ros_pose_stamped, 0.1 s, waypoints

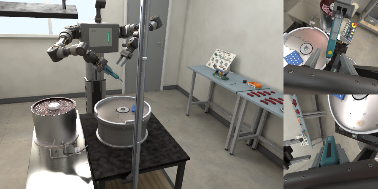R 526 -45 1183, -13 75 -64, 11 -63 -77, 34. L 511 48 1235, 11 -63 -77, -98 -18 0, 60. Base. Camera 2133 -562 1711, -82 42 -39, 43 90 6
right_pose: {position: {x: 0.5262, y: -0.0453, z: 1.1826}, orientation: {x: -0.903, y: -0.078, z: 0.036, w: 0.421}}
right_gripper: {position: 0.0338}
left_pose: {position: {x: 0.5115, y: 0.0483, z: 1.2350}, orientation: {x: 0.722, y: -0.603, z: 0.261, w: 0.219}}
left_gripper: {position: 0.0597}
base: {forward: 0.0000, left: 0.0000, turn_left: 0.000}

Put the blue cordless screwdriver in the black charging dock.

right_pose: {position: {x: 0.5258, y: -0.0446, z: 1.1835}, orientation: {x: -0.902, y: -0.077, z: 0.036, w: 0.422}}
right_gripper: {position: 0.0002}
left_pose: {position: {x: 0.5114, y: 0.0506, z: 1.2348}, orientation: {x: 0.722, y: -0.600, z: 0.263, w: 0.221}}
base: {forward: 0.0009, left: 0.0000, turn_left: -0.079}
